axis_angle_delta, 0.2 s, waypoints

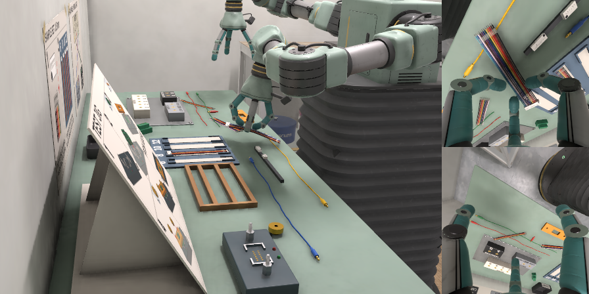R 366 -413 169, 0 0 -100, 0 100 0, 142, tips 0 -82 147, 71 41 147, -71 41 147. L 424 38 42, 21 0 -98, 31 95 6, 34, tips 0 27 133, 19 -14 131, -19 -14 131. Base. Camera 766 1240 446, -21 -92 -35, -98 21 3

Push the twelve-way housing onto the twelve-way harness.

right position: 0.0 0.0 0.0; rotation: -0.54 -0.82 0.21 0.1
left position: -0.5 -1.9 -1.9; rotation: 0.04 0.18 0.98 17.3; gripper: 1.9; thumb: 0.0 -0.5 -0.3; index: -0.1 0.3 -0.1; middle: 0.1 0.3 -0.1
base: 0.0 0.0 0.0
